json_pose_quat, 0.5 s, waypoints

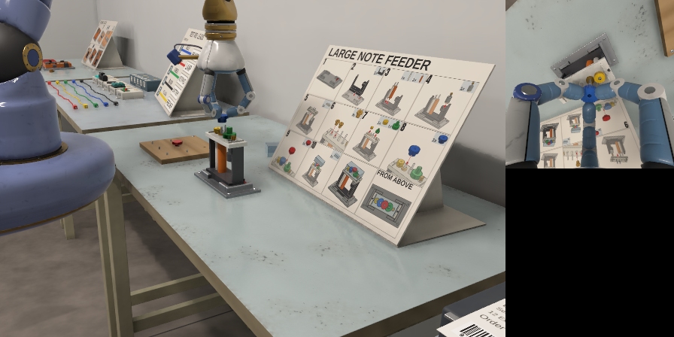R 422 -91 136, 0 0 -100, 87 49 0, 18, tips 0 -17 132, 14 8 132, -15 8 132. Base. Camera 10 -937 340, 47 82 -32, 87 -49 1
{"arm": {"position": [0.422, -0.091, 0.136], "rotation": [0.001, -0.504, -0.864, 0.001], "gripper": 0.018, "thumb": [0.000, -0.017, 0.132], "index": [0.014, 0.008, 0.132], "middle": [-0.015, 0.008, 0.132]}, "base": [0.000, 0.000, 0.000]}

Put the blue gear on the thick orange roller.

{"arm": {"position": [0.423, -0.090, 0.120], "gripper": 0.003, "thumb": [0.000, -0.015, 0.131], "index": [0.011, 0.006, 0.130], "middle": [-0.013, 0.006, 0.130]}}
